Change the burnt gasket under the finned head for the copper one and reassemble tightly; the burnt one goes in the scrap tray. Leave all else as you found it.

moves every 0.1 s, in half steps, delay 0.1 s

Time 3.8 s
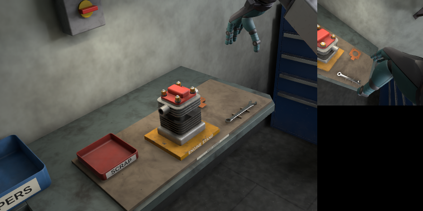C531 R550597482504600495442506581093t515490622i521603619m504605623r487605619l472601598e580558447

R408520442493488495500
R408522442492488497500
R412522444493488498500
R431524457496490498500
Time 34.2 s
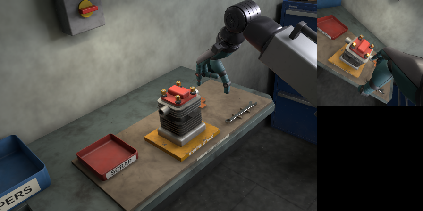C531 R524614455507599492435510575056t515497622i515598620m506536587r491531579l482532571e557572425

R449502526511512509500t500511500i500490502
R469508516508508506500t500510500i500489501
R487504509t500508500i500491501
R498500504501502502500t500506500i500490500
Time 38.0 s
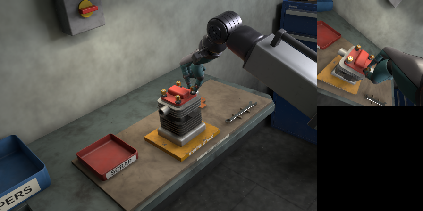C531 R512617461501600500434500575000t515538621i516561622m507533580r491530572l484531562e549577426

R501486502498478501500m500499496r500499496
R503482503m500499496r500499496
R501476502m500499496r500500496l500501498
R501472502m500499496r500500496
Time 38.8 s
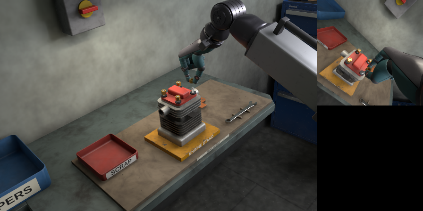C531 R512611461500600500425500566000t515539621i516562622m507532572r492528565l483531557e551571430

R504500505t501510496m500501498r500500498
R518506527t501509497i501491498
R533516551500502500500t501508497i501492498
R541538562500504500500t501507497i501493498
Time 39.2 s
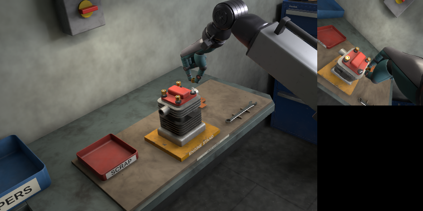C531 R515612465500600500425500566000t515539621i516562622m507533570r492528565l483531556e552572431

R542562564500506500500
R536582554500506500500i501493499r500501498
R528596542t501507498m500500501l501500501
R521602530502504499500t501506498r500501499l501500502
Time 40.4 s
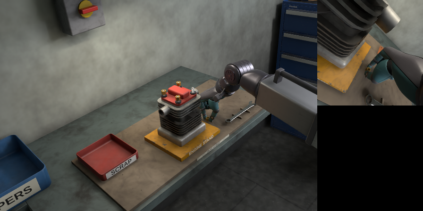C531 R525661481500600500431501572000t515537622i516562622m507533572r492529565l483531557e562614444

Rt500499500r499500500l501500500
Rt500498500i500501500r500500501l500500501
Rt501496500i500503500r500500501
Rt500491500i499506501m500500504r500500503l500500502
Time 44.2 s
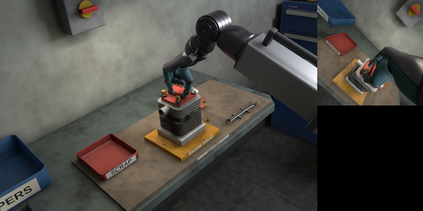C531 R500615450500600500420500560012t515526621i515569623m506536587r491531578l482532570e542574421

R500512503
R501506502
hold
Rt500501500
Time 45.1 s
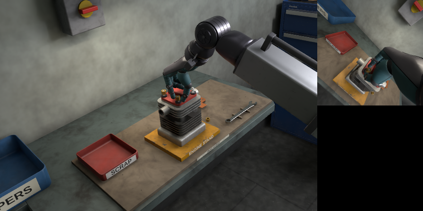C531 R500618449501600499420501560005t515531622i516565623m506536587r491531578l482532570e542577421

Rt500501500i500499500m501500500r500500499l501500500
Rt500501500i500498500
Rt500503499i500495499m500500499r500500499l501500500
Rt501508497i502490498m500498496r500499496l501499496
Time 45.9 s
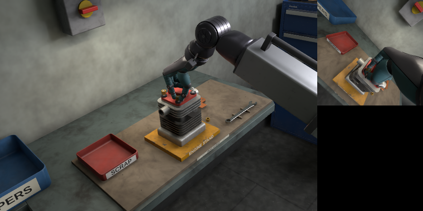C531 R500618450500600500417500556000t515536621i516560622m507534582r492530574l483531566e542577422

R501492502499466498500m500499496r500499496l501499496
R503488503500478500500m500499496r500499496l500499496
R501482502i501489497m500499496r500499496l500500496
R501474502t502512496m500499496r500499496
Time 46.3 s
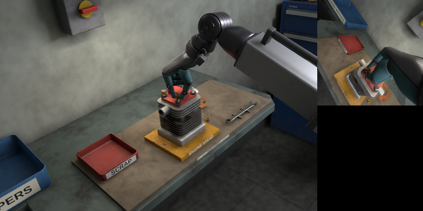C531 R500616450501600500407500536000t515536621i517559622m507532578r492529570l484530561e544576427

R501470502t502511496m500500496r500500496
R503480503
Rm500500497r500500497l501500499
hold
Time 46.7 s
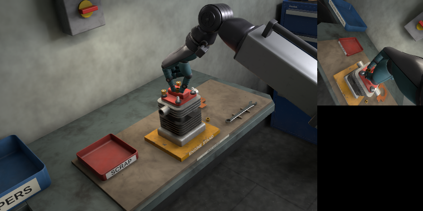C531 R500611450500600501407500536000t515535622i516558622m507532573r492529566l483531558e544571427

Rm500501498r500500497
R505500503i501491498m500501498
R523494517500504500500t501510497i501492498
R544490533498510501500i501493498l500500501
R565494547498514501500t501509497i501494498
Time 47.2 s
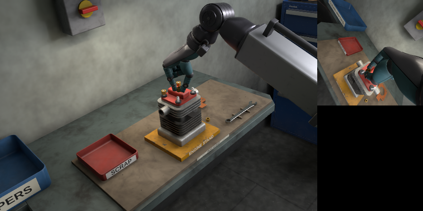C531 R502611451500600500407500537000t516535622i516558622m507532570r492528564l484531556e545571428

R577506552500516500500
R578524554499516498500t501509497m500500501
R573540551499518498500i501495499
R563558546502518499500t501508497l501500502
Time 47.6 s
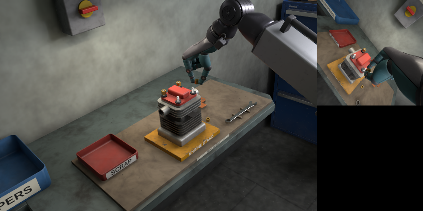C531 R517612461500600499412500547000t516535622i516558622m507533570r492528564l483531556e558573435

R555572539502518499500
R543582531500516500500
R532590525500516500500m500500501r499501499
R523594517502518499500
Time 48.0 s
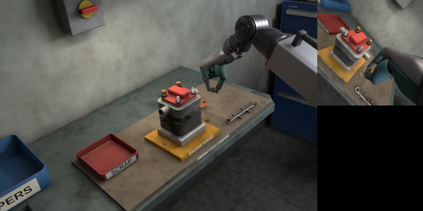C531 R529627470500600499419500558000t516535622i517559622m507533571r492529564l483531557e567586438

R517598514502518499500m500500502l500500502
R511598509500516500500
R508594506500516500500
R504576502502512499500
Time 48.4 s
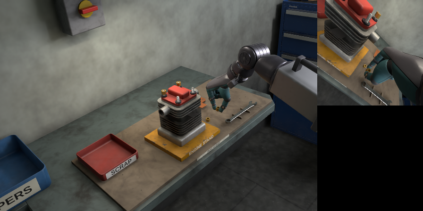C531 R533648473500600499427500568000t516535622i517559622m507532572r492529565l483531557e569604437

R501556502502506499500t501506498i500496499r500500499
R501532502500502500500t500502500i500499500l500500501
R501512502t500499500i500501500r500499500l501500500
Rr499500500l501500500
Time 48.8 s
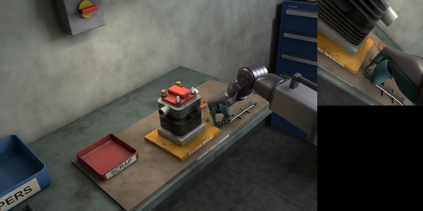C531 R533660473500600500431500572000t516535622i516559622m507532573r492529565l483531558e569614435

Rt500498500r500500499l501500500
Ri500501500r500501500
R501502502t500496500i500503500
Rt500491500i499507501m500501504r500500503l500500503
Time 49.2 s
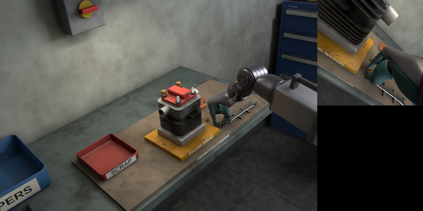C531 R533661473500600500431500572000t516535621i516561622m507533573r492529565l483531557e569614435

Rt500489501m500502508r499501507l500500505
Rt499490501i499504500m500503509r499501507l500500507
R501496502t499492501i499501500m500503505r500501507l500501508
R501474502t499493501m500501503l500501505
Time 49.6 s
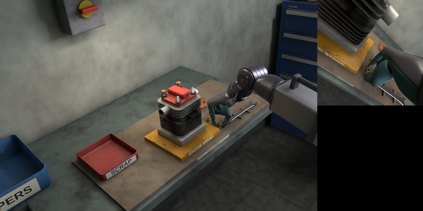C531 R533661473500600500431500572008t516528621i515567623m507534580r491530572l483531562e569614435

R498446501t500500501m500501503r500501503l500502504
R496422501t500504500m499500505r500501503l500501502
R493410501t500505500l500501502
R489404502t500504500l500500503
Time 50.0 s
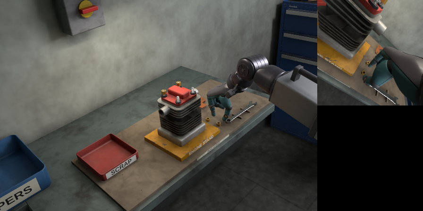C531 R533650473500600500431500572013t515524622i515568623m507536584r492531577l482532568e569606435

R480404501t500502500
R472408501l500500502
R460412500
R448422500
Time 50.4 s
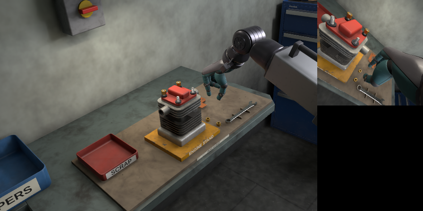C531 R528630473500600500431500572009t515528622i515568623m506536586r492531579l482532570e564588436

R436432500
R423448500
R415468500
R423486500
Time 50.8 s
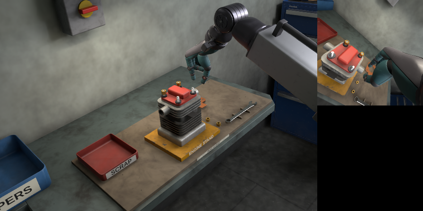C531 R517616472501600500431501572009t515528622i515568623m506536586r492531579l482532570e552575438

R445498500
R472502501
R491502502
hold
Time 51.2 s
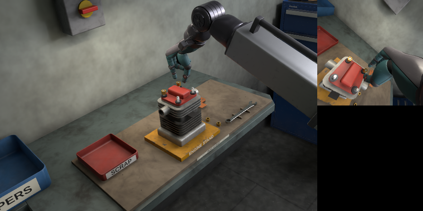C531 R502613472501600500431501572009t515528622i515568623m506536586r492531579l482532570e540573438

R501500502
hold
R501500502500502500500
hold
hold
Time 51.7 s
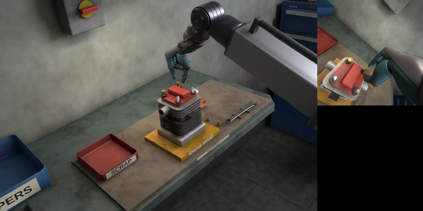C531 R502614472500600500432500573009t515528622i515568623m506536586r492531579l482532570e540573438

R501510504500484500500
R501520504500472500500
R501520504500478500500
R503514503
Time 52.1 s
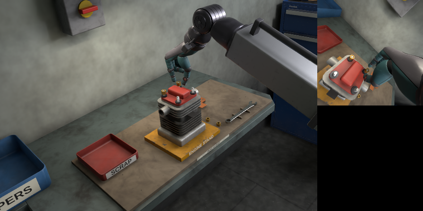C531 R502616472501600500423501564009t515528622i515568623m506536586r492531579l482532570e541575440

R501506502
hold
Rt500502500i500498500
Rt500506500i501495500
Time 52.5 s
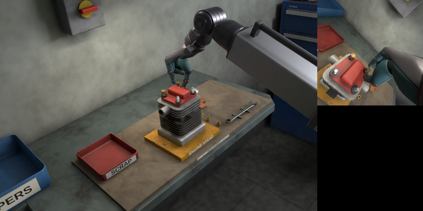C531 R502618472501600500422500563009t515528622i515568623m506536586r492531579l482532570e542576441

Ri501495500
Rt500505500i501495500
Rt500505500i500495499
Rt500500499i500499500
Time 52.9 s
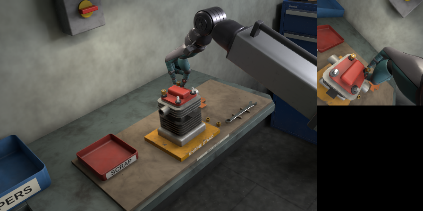C531 R502618472501600500422500563000t515534622i516562622m506536586r492531579l482532570e542576441

Rt500504498i500495499m500500499r500500498l500500499
Rt501508497i502491498m501499496r500499496l501499497
R501500502498498501500t501510496i502488497m501498496l502499496
R501498502498484501500m501498496r500499496l502499496
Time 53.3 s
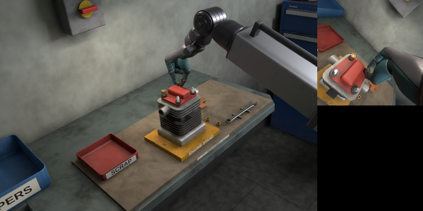C531 R502618472501600500422500562000t515536621i516560622m506535584r492531576l482531568e542576441

R503498503500470500500t501510497i501488497m500498496r500499496l502500496
R503496503500464500500m500498496r500499496l501499496
R503492503500466500500m500499496r500499496l501499496
R503486500500478500500t502511496m500499496r500499496l501499496
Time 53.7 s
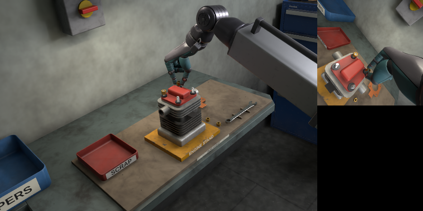C531 R502617472500600500410500544000t515536622i516559622m507533579r492530572l484530563e543576445

R503480500m500499496r500499496
R503474500m500499496r500499496l500500498
R501472502i501490497m500499496r500499496
R500482503
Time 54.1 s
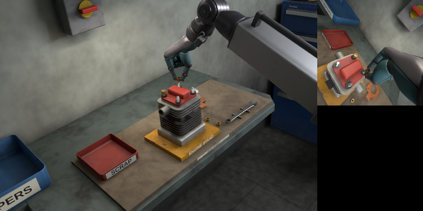C531 R502612472500600500408500538000t515536622i516559622m507532575r492528568l484530559e544572447

Rt502512495m500500497r500500496l500501499
R501498502
hold
Rt502511496i502489497m500501498r499500497l500501499
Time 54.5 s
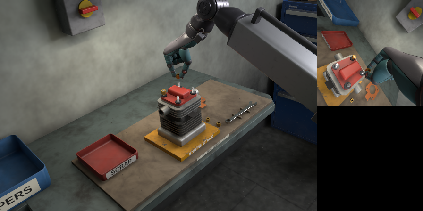C531 R502611472500600500408500539000t515537621i516560622m507532571r492528565l483530557e544570447

hold
R515504508500504500500t502509497i502490498r500501498
R538508520500508500500i501491498
R560518530500512500500t501508498l501500501
R573530535500516500500t501508497i500493498
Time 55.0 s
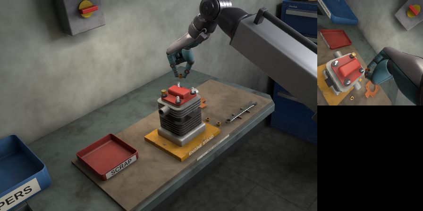C531 R505612474500600500409500541000t516536621i517559622m507532570r492529564l483531556e547571448

R574546536500520500500t501508497
R569560533500520500500i501494498m500500501l501500501
R560572530500520500500l501500502
R549580526500518500500t501507498
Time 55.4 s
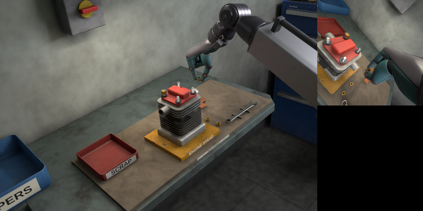C531 R520621481500600500415500553000t516536621i516560622m507532570r492529564l483531556e559580450

R538586520500518500500
R529590515502520499500i501493499m500500501r499500499
R520594511502520499500
R514596507500520500500
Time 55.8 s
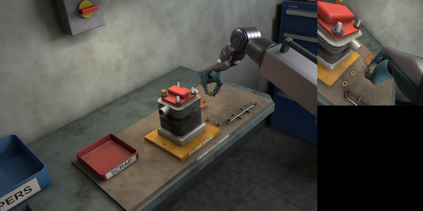C531 R529639485500600500424500565000t516536622i516560622m507532571r492529564l483531557e566596450

R507586505500516500500m500500501r500500499l500500502
R503568503500510500500
R501544502t500504499i500497500r500500499l500500501
R501520502t500501500i500501500m500500499r499500500l500500499
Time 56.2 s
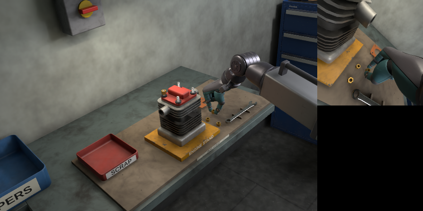C531 R531658486500600500432500573000t516536622i516560622m507532572r492529565l483531558e566611448

Rt500499500r499500500
R501500502i500501500r500500499
Rt500499499r501500500l501500500
Rt501499499i500501500
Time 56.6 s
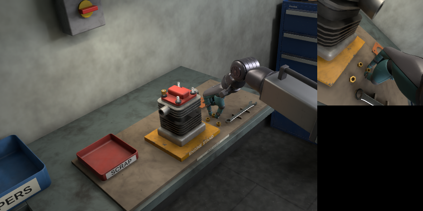C531 R531660486500600500432500573000t515535622i516561622m507532571r492529565l482531557e566614448

Rt500495500i499505501m500500501r500500501l501500501
Rt500494501i499506501m500502505r499500505l500500505
Rm500502507r499501509l500499507
Rm500501506r499501508l500501507
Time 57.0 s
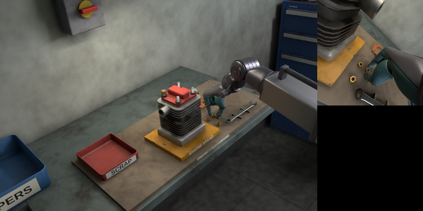C531 R531660486500600500432500573003t515531622i515565623m507533573r492529566l483531558e566614448

R500484500t500499500m499502510r499501506l500501504
R500456500500496500500m500501507r500501503l500501502
R497428500500492500500m500501506r500501503l500501503
R493408498500490500500m500501503r500501503l500501506
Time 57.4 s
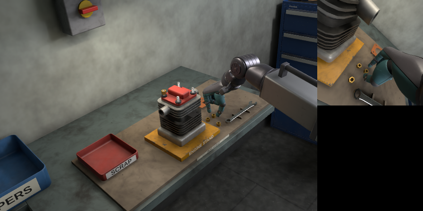C531 R531656486500600500431500572008t515528622i515567623m506535583r491530575l482531565e566610448

R489400494499488498500
R482396489500488500500m500501502l500501502
R470400484500488500500l500500502
R461408476500488500500l500500501
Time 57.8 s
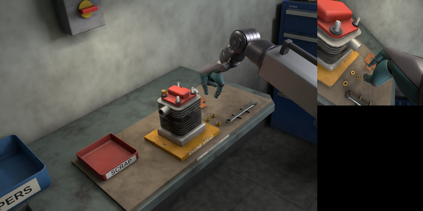C531 R528635484500600500425500566008t515528622i515567623m506536586r491531578l482532570e565592449

R450416469498486501500
R440428465498486501500
R428442459500488500500
R420456453500488500500
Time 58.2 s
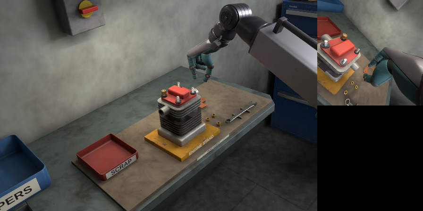C531 R517617478500600500419500559009t515528622i515567623m507536587r491531579l482532570e556576446

R416476449498488501500
R413492448498488501500
R423504453500488500500
R440516465500490500500
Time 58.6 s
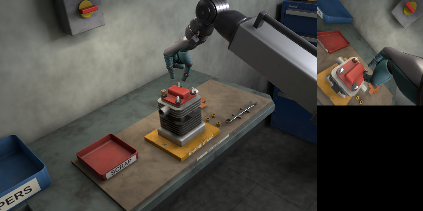C531 R499611466501600500414500551009t515528622i515567623m507536587r491531579l482532570e541570439

R463518479498494501500
R485510492
R496502498
hold
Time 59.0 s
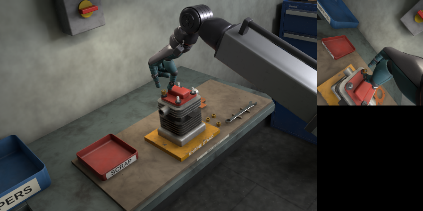C531 R490613461501600500412501547009t515528622i515567623m507536587r491531579l482532570e533572436

hold
hold
R501512502500496500500
R501522502500492500500
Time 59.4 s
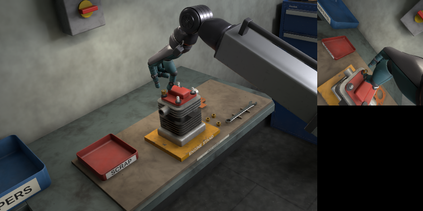C531 R490614461500600500412500547009t515528622i515567623m507536587r491531579l482532570e533573435

R501522502
R501514502
hold
hold
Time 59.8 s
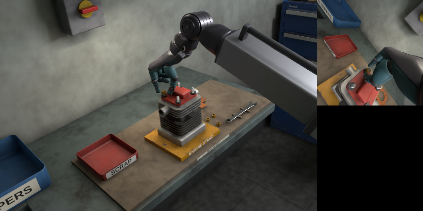C531 R490618460501600500410501544009t515528622i515567623m507536587r491531579l482532570e533576436

Rt500502500i501497500
Rt500505500i501494499
Rt500505500
Rt500505500
Rt500505500i500498500
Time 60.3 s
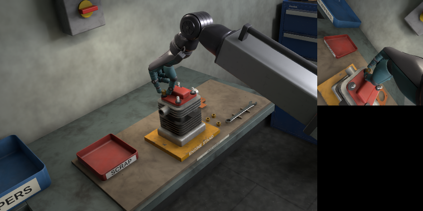C531 R490618460501600500410501544002t515532622i516562622m507536587r491531579l482532570e533576436

Ri500496500
Rt500503499i500503501m500500499r500500499
Rt500507497i500498500m500499496r500499496l501500498
R503500503500496500500t501510495i501494498m500498496l501499496
